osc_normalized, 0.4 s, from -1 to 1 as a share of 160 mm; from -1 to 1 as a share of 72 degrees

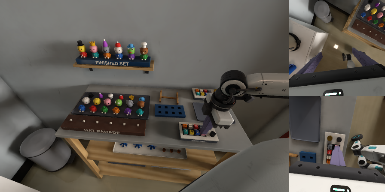R 275 -407 49, 1 -1 -100, -83 56 -1, 0. L 506 305 312, 0 0 -100, 0 -100 0, 128. Base. Head -29 42. Camera 141 -37 519, 65 -36 -67, -48 -88 0

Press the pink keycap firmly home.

[0.011, -0.005, 0.099, -0.006, -0.008, 0.000, 0.92, 0.000, 0.000, 0.000, 0.000, 0.000, 0.000, -1.00, 0.000, 0.000, 0.000, 0.000, 0.000]
